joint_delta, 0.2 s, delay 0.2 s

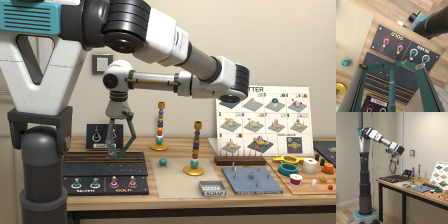R joints 53 48 -91 135 52 -88 -12, 351 -119 97, 0 0 -100, -18 98 0, 9, tips 0 -9 199, 10 6 199, -10 6 199. Torso joints 521. Base. Camera -911 -409 720, 94 9 -33, 12 -99 7

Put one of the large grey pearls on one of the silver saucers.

R433420437486391490594491t500501500i497498499m503499499 T502 B500500500
